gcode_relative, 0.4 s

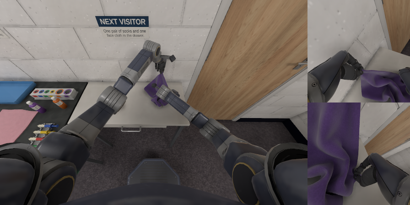R 579 -126 816, 3 -2 -100, 73 -68 4, 0, tips 17 33 124, 21 42 123, 8 48 126, -13 47 122, -28 49 109. L 695 -53 989, 0 -1 -100, -91 42 0, 0, tips 15 -40 125, 22 -50 126, 5 -52 127, -13 -48 122, -27 -48 109. Base. Head 0 55. Camera 106 0 1460, 57 0 -82, 0 -100 0

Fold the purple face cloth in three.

T1 G91 G1 X5.8 Y3.0 Z47.8
T2 G91 G1 X-11.2 Y20.7 Z10.6
